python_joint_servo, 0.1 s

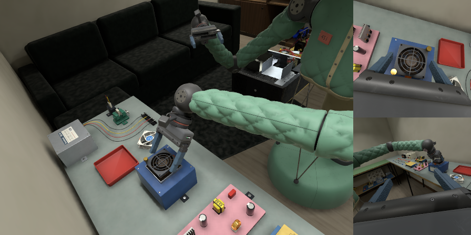R joints 20 38 6 131 -73 67 -28, 601 -232 271, 26 96 -7, 97 -26 2, 110. L joints 95 35 -98 95 -128 79 85, 959 165 128, 62 23 -75, 35 -94 0, 96. Torso joints 545. Camera 991 620 670, -16 -74 -65, -93 34 -15
right.servo_j([0.351, 0.657, 0.113, 2.279, -1.267, 1.164, -0.490])
right.gripper.move(0.110)
left.servo_j([1.662, 0.616, -1.703, 1.649, -2.228, 1.380, 1.485])
left.gripper.move(0.096)
torso.move(0.545)

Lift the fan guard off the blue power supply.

left.servo_j([1.663, 0.618, -1.703, 1.651, -2.226, 1.375, 1.477])
left.gripper.move(0.056)
